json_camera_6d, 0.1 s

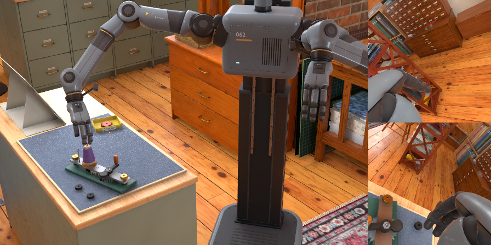R -363 55 1910, 2 89 46, 32 43 -85, 43, tips 17 17 124, 26 76 124, 6 76 124, -13 40 66. L 372 -44 1521, 4 89 45, 28 -44 85, 96, tips 17 13 122, 29 -106 123, 6 -107 125, -18 -107 121. Base. Camera 1094, -3 -89 -45
{"right": {"position": [-0.363, 0.055, 1.910], "rotation": [0.947, -0.164, 0.278, 0.322, 0.427, -0.845], "gripper": 0.043, "thumb": [0.017, 0.017, 0.124], "index": [0.026, 0.076, 0.124], "middle": [0.006, 0.076, 0.124], "ring": [-0.013, 0.040, 0.066]}, "left": {"position": [0.372, -0.044, 1.521], "rotation": [-0.959, -0.093, 0.268, 0.280, -0.444, 0.851], "gripper": 0.096, "thumb": [0.017, 0.013, 0.122], "index": [0.029, -0.106, 0.123], "middle": [0.006, -0.107, 0.125], "ring": [-0.018, -0.107, 0.121]}, "base": [0.000, 0.000, 0.000]}

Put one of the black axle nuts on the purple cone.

{"right": {"position": [-0.354, 0.091, 1.874], "rotation": [0.993, -0.072, 0.094, 0.116, 0.452, -0.884], "gripper": 0.041, "thumb": [0.017, 0.020, 0.124], "index": [0.027, 0.075, 0.124], "middle": [0.006, 0.075, 0.124], "ring": [-0.013, 0.040, 0.067]}, "left": {"position": [0.371, -0.044, 1.521], "rotation": [-0.959, -0.093, 0.268, 0.280, -0.445, 0.850], "gripper": 0.096, "thumb": [0.017, 0.013, 0.122], "index": [0.029, -0.106, 0.123], "middle": [0.006, -0.107, 0.125], "ring": [-0.018, -0.107, 0.121]}, "base": [0.000, 0.000, 0.000]}
